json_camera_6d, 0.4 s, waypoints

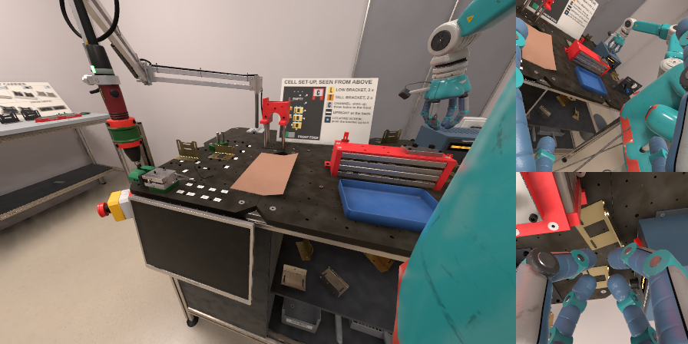R 529 -138 497, 28 87 40, 90 -39 21, 17, tips 0 -15 123, 16 0 123, 0 15 123, -16 0 123. L -343 -51 -32, 70 -34 63, -1 -88 -47, 126, tips 0 73 123, 73 0 123, 0 -73 123, -73 0 123. Base. Head -46 28. Camera 1117, 0 -89 -46
{"right": {"position": [0.529, -0.138, 0.497], "rotation": [-0.337, -0.301, 0.892, 0.898, -0.386, 0.210], "gripper": 0.017, "thumb": [0.000, -0.015, 0.123], "index": [0.016, 0.000, 0.123], "middle": [0.000, 0.015, 0.123], "ring": [-0.016, 0.000, 0.123]}, "left": {"position": [-0.343, -0.051, -0.032], "rotation": [-0.714, -0.324, 0.620, -0.005, -0.884, -0.468], "gripper": 0.126, "thumb": [0.000, 0.073, 0.123], "index": [0.073, 0.000, 0.123], "middle": [0.000, -0.073, 0.123], "ring": [-0.073, 0.000, 0.123]}, "base": [0.000, 0.000, 0.000], "head": [-0.799, 0.480]}

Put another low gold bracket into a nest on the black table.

{"right": {"position": [0.553, -0.126, 0.527], "rotation": [-0.546, -0.169, 0.821, 0.773, -0.480, 0.415], "gripper": 0.017, "thumb": [0.000, -0.016, 0.123], "index": [0.016, 0.000, 0.123], "middle": [0.000, 0.016, 0.123], "ring": [-0.016, 0.000, 0.123]}, "left": {"position": [-0.343, -0.051, -0.032], "rotation": [-0.714, -0.324, 0.621, -0.005, -0.884, -0.468], "gripper": 0.126, "thumb": [0.000, 0.073, 0.123], "index": [0.073, 0.000, 0.123], "middle": [0.000, -0.073, 0.123], "ring": [-0.073, 0.000, 0.123]}, "base": [0.000, 0.000, 0.000], "head": [-0.798, 0.480]}
